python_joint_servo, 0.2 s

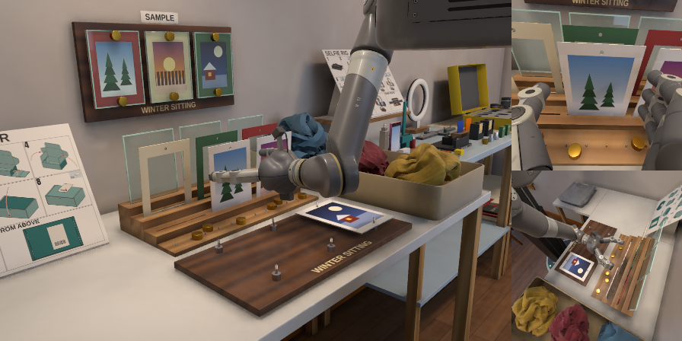R joints 60 96 21 111 -5 -107 91, 574 -206 134, 96 -26 -13, -27 -96 0, 141, tips 0 -83 176, 30 82 178, 0 81 179, -30 82 178. Torso joints 984. Camera 16 666 401, 50 -83 -25, -86 -51 -3
arm.servo_j([1.052, 1.674, 0.367, 1.943, -0.085, -1.874, 1.582])
arm.gripper.move(0.141)
arm.move_thumb(0.000, -0.083, 0.176)
arm.move_index(0.030, 0.082, 0.178)
arm.move_middle(0.000, 0.081, 0.179)
arm.move_ring(-0.030, 0.082, 0.178)
torso.move(0.984)

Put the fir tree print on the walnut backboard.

arm.servo_j([1.050, 1.751, 0.376, 1.841, -0.127, -1.916, 1.604])
arm.move_index(0.030, 0.081, 0.178)
arm.move_ring(-0.030, 0.081, 0.178)
